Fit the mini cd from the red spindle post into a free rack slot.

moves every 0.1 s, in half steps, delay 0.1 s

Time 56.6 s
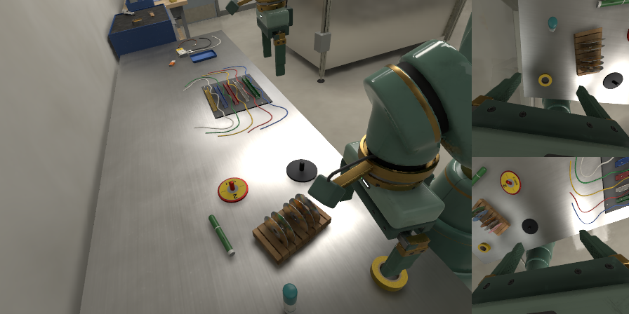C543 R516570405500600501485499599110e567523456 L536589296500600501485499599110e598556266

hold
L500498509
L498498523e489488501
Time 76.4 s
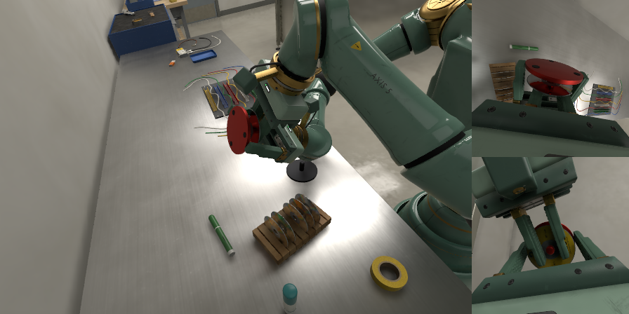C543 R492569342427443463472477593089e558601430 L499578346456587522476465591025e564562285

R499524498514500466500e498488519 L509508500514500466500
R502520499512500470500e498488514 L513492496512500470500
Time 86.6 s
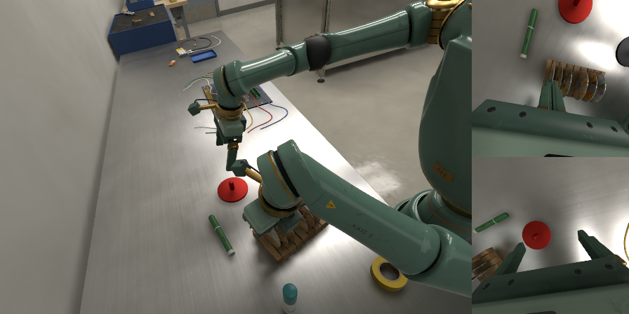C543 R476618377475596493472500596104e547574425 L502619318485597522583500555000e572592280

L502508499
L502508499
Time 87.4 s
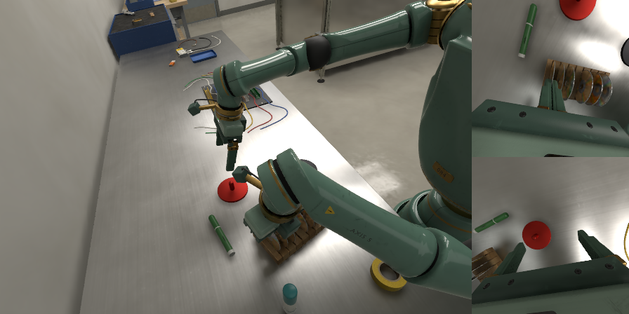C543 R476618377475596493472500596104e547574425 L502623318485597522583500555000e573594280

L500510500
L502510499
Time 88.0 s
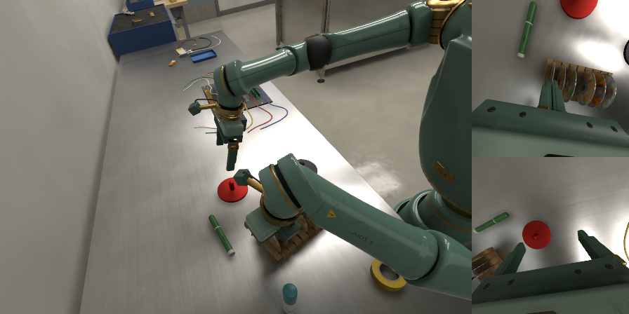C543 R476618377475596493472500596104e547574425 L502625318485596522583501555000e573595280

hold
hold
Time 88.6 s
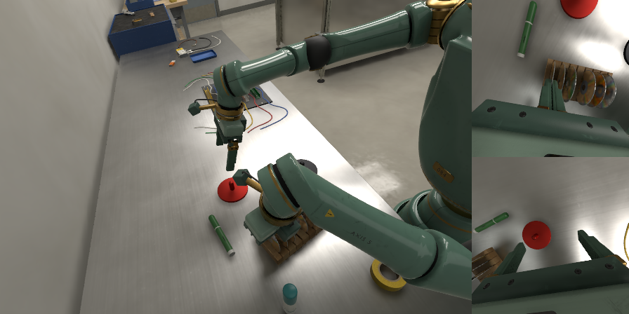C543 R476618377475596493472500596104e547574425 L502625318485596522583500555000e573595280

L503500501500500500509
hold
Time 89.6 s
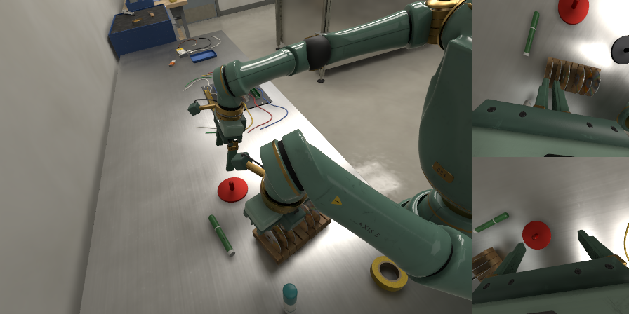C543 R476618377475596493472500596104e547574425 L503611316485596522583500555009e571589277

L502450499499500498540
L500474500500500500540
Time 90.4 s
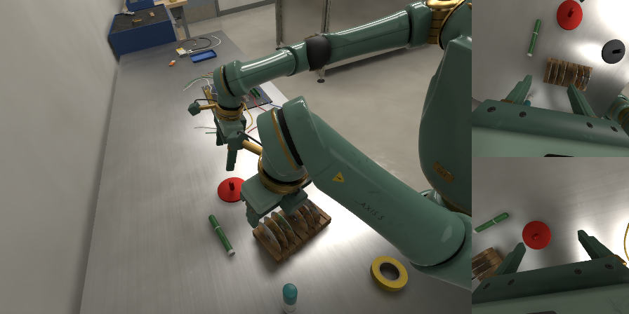C543 R476618377475596493472500596104e547574425 L503601316486597521583500555071e569581276

hold
hold
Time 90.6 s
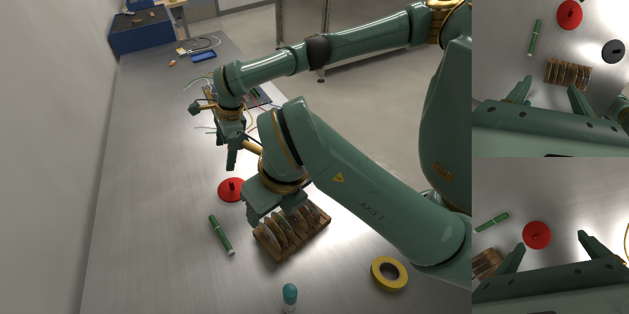C543 R476618377475596493472500596104e547574425 L503601316486597521583500555071e569581276

hold
hold
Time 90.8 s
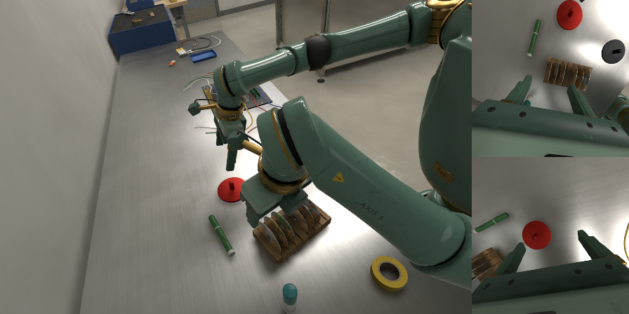C543 R476618377475596493472500596104e547574425 L503601316486597521583500555071e569581276

done
